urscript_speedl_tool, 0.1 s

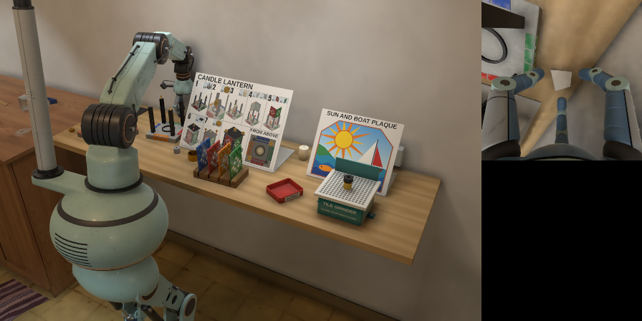R -254 792 1787, -1 100 0, 56 0 83, 62, tips 0 -39 147, 33 19 147, -34 19 147. Base. Camera 848, -1 51 86, 100 2 0

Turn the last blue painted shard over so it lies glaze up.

speedl(in_tool([-0.031, 0.006, 0.071, 0.00, 0.00, 0.00]), a=5)
rq_move(144)
set_thumb([0.000, 0.000, 0.000])
set_index([0.000, 0.000, 0.000])
set_middle([0.000, 0.000, 0.000])
set_base([0.000, 0.000, 0.00])
